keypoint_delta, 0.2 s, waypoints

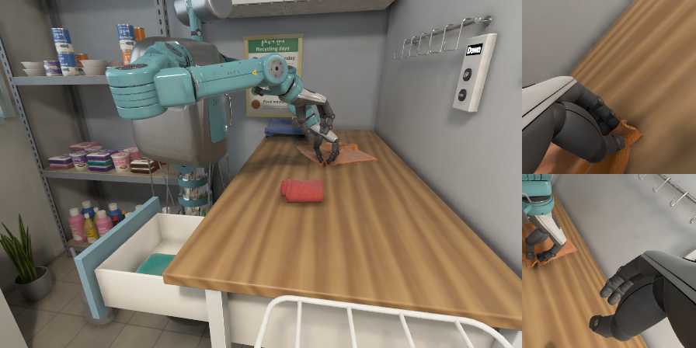R 151 156 729, 25 96 12, 88 -27 40, 28, tips 15 25 124, 21 68 126, 5 68 126. L 231 305 935, -1 100 1, -97 -1 24, 9, tips 15 -34 123, 21 -57 125, 5 -59 124. Base. Camera 1163, -1 36 93, 100 2 0

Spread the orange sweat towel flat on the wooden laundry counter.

R500501499498501499506497502t500501500i500499500m500500500 L500500501465500508536501491t501515501i499474498m499483501 B499500500
